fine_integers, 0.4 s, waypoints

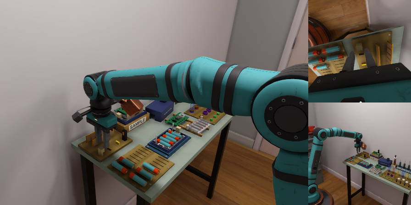R 796 59 842, 0 0 -100, 99 15 0, 30. Camera 201 407 1348, 63 -64 -45, -69 -72 6
79554,5888,84240,20482,23810,24,3001

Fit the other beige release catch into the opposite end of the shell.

79665,5742,82376,20439,23731,134,3001
